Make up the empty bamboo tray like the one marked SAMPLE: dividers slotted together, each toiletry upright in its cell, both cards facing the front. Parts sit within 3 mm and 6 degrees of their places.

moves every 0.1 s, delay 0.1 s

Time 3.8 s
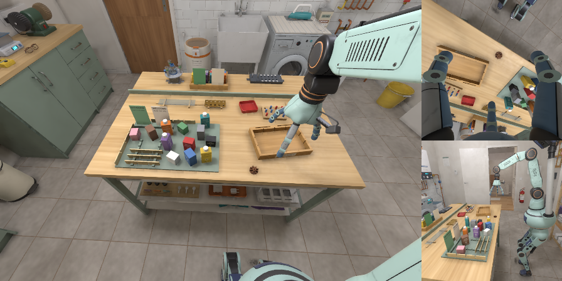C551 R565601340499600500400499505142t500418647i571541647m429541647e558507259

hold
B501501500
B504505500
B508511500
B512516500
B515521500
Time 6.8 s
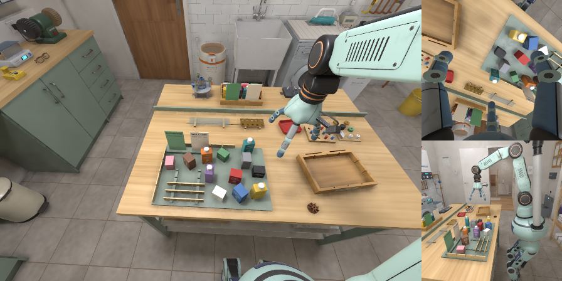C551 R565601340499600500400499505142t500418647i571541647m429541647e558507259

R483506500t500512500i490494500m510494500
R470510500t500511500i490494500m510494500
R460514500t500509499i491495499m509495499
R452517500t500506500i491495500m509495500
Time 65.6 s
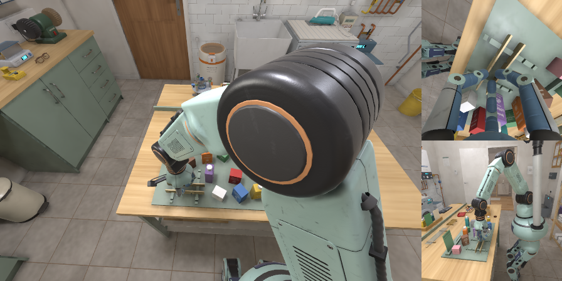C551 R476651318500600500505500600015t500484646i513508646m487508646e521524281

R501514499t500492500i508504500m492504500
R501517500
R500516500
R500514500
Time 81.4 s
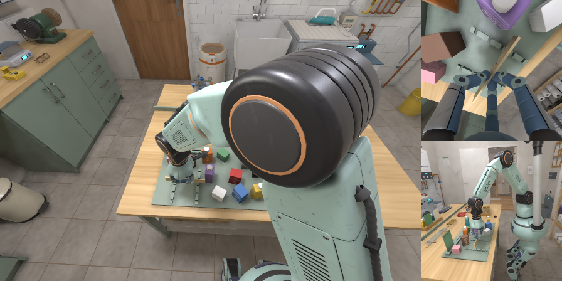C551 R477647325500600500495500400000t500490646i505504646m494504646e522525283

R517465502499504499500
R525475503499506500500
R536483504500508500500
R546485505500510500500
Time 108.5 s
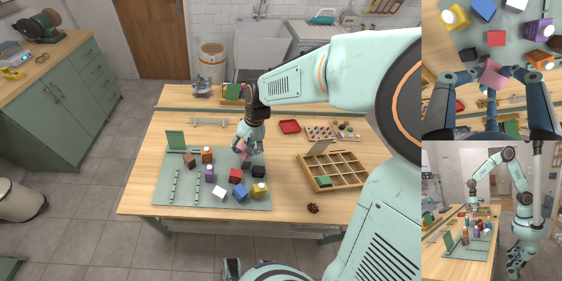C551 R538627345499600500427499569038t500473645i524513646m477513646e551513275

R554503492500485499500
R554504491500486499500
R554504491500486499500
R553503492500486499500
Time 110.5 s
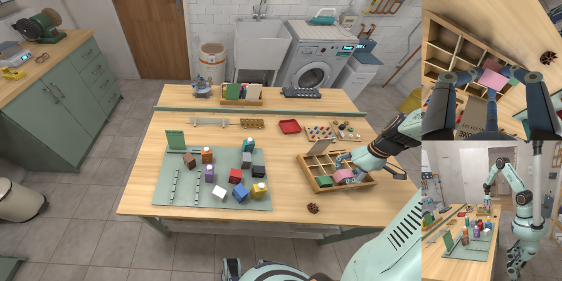C551 R635646330500600500401500487038t500474645i524513646m477514646e590525283

hold
hold
R502507500500500501500
R503514500499500502500
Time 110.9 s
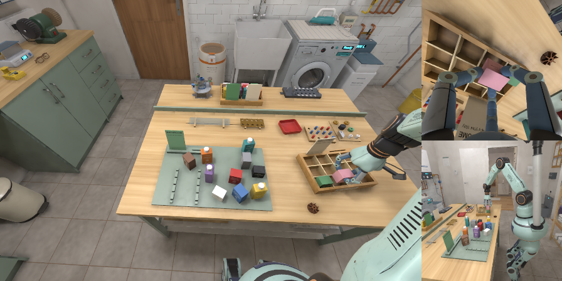C551 R635646330500600500401500487038t500474645i524513646m477514646e590525283

R503520501499500502500
R501522501
R500519500
R500514499
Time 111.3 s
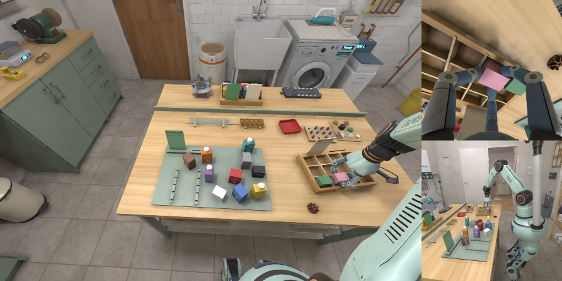C551 R636655330497600499401497487038t500474645i524513646m477514646e593530287

R500507500
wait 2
Rt500505499i489496497m509496497
Rt500502499i496499499m503498499
Rt500499500i501500500m499501500
Rt500497500i503501500m497502500
Rt500496500i503502500m497502500
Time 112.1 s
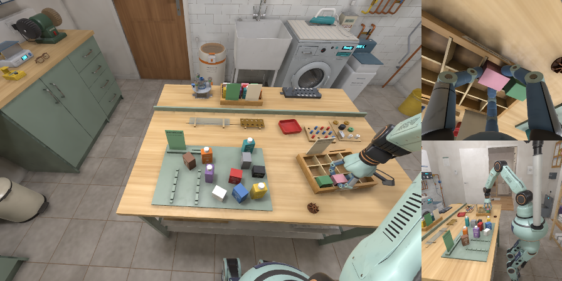C551 R636657330498600499401498487040t500473645i525514646m476514646e595531288

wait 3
Ri501501500
hold
Ri501501500
hold
hold
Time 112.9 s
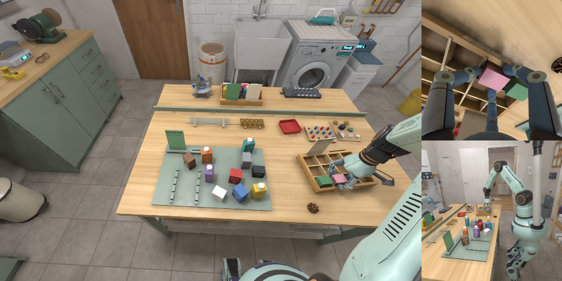C551 R636657330498600499401498487047t500469645i529516646m474516646e595531288

R500493500t500495500i503502500m495503500
R500484500t500494501i504502501m495503501
R499476500m495502501
R496472500
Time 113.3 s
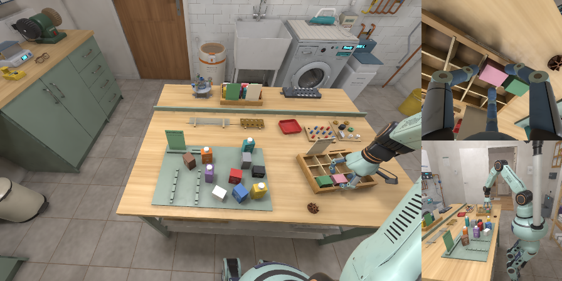C551 R636653330498600499401498487055t500464646i531518647m470518646e594530287

R484479502500501500500t500499500
R471490504500502500500t500499500i500501500
R458497505500503500500
R451498506500504500500
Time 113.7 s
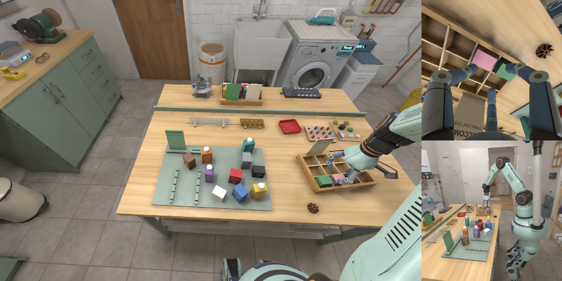C551 R627645331498600500401498489058t500463646i532518647m468519647e587524283

R447498507500505500500
R447498507500504500500
R447498507500504500500
R447498507500504500500
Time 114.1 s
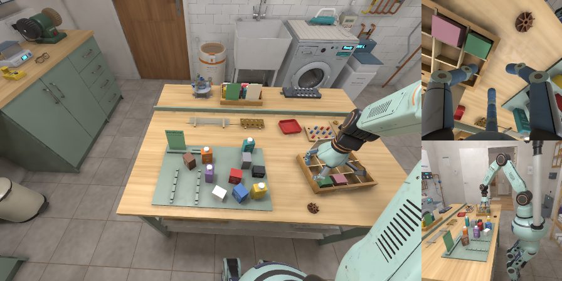C551 R604644334499600500400499496058t500463646i532519647m468519647e576519282

R447499506500504501500
R447499506500505501500
R447498507500505500500
R448499507500504500500
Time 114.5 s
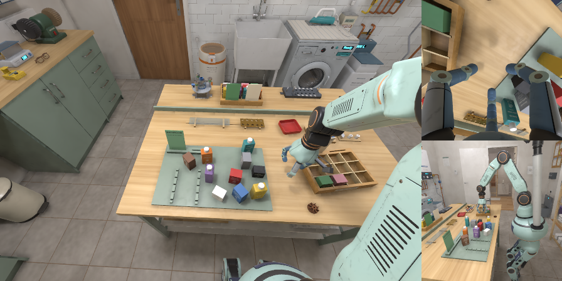C551 R581644337500600500400500503058t500463646i532519647m468519647e566517281

R448501507501504501500
R451503507500504501500
R465507504500503500500
R478511503
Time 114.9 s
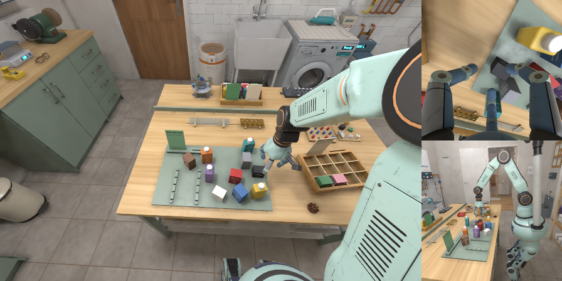C551 R559645339500600500400501509058t500463646i532519647m468519647e558516281

R490508502500501501500
hold
hold
hold
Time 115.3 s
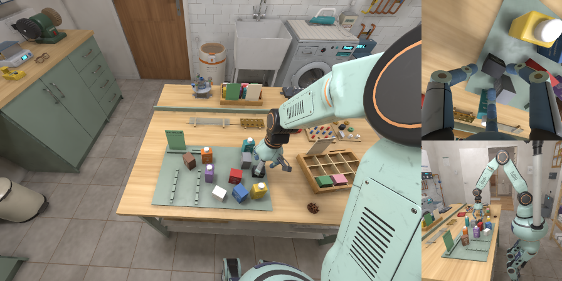C551 R555647340500600500401500510058t500463646i532519647m468519647e556518284

hold
R499511499
R498522499
R499523500
R500517500
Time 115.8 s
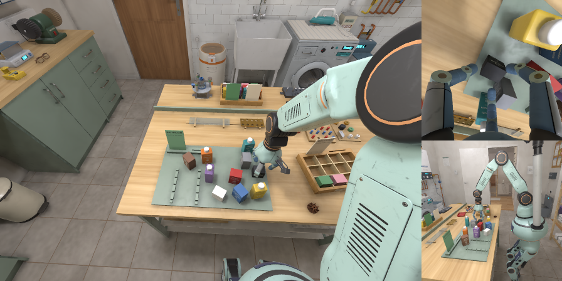C551 R555652340500600500401500510058t500463646i532519647m468519647e556520287

R500508499
hold
hold
R500500500
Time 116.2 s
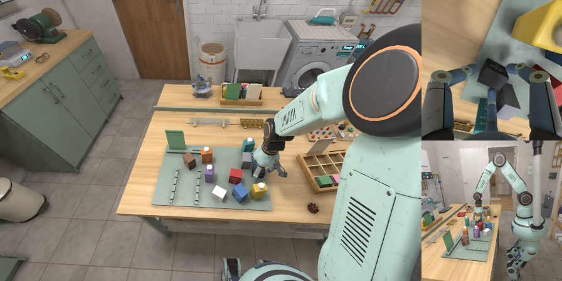C551 R555656339500600500401500510058t500463646i532519647m468519647e556522290

Rt500505500i494496500m505497500
Rt500511500i490494500m510494500
Rt500509501i493496500m507496500
Rt500503499i495497498m506497498
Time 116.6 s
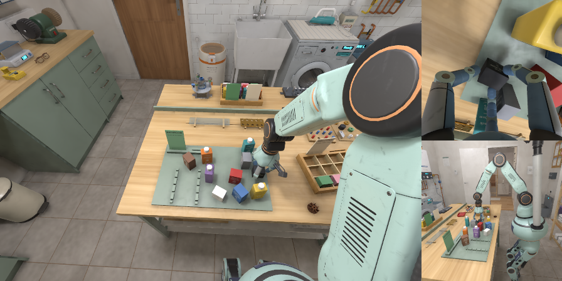C551 R555656339500600500400500510044t500470646i526515647m474515647e556522290

Rt500506498i490494496m510494496
Rt500510496i485491494m514492494
Ri486493495
hold
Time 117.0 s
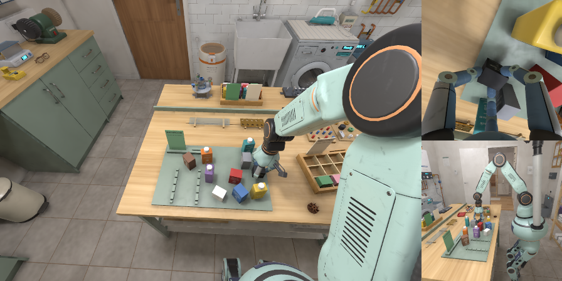C551 R555656339500600500400500510038t500473646i523513646m476513646e556522290

hold
R500493500
R500484500
R500473500
